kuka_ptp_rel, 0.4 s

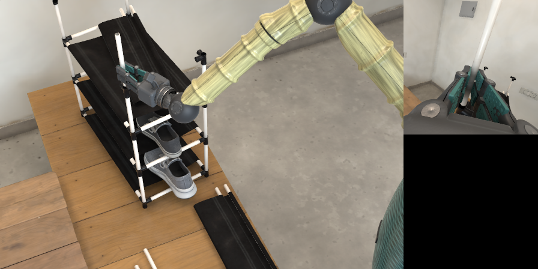R joints 132 12 24 96 26 64 -41, 1010 -186 699, 95 -30 2, -30 -95 1, 13. Torso joints 593. Camera 288 923 1872, 26 -61 -75, -93 -37 -2

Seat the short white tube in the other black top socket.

PTP_REL {A1 0.54, A2 0.00, A3 0.05, A4 -0.10, A5 0.42, A6 -0.47, A7 -0.42}
GRIP(0.0)
